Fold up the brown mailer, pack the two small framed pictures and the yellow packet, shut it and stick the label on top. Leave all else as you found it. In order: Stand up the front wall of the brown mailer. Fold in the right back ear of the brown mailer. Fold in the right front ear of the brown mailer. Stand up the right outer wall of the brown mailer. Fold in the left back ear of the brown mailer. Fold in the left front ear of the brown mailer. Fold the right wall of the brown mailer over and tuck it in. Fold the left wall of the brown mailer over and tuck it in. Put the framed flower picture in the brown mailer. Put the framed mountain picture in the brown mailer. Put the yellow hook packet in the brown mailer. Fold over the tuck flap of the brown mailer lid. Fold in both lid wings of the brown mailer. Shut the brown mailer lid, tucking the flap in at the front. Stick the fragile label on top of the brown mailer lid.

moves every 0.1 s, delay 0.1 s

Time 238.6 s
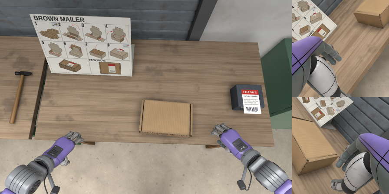C573 R573697267487596526449471581026t515526624i521567625m504568625r487568622e641654179 L432695254500600500457500410080t515501624i521405625m504405625r488405622e391657165

B504497486
B509493471
B515489456
B519485444
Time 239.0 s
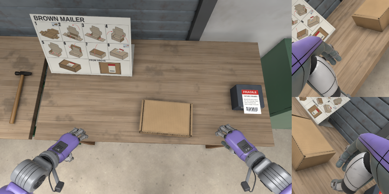C573 R579696266488595527452470583026t515526624i521567625m504568625r487568622e644654175 L438695259501600500454501411080t515501624i521405625m504405625r488405622e393657173

B521483435
B522482431
B521482431
B520484436
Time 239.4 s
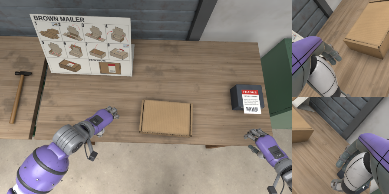C573 R608696262493595529469470590026t515526624i521567625m504568625r487568622e654654160 L469695282500600500438500422080t515501624i521405625m504405625r488405622e408657205

B517486446
B513489457
B509493472
B504497488
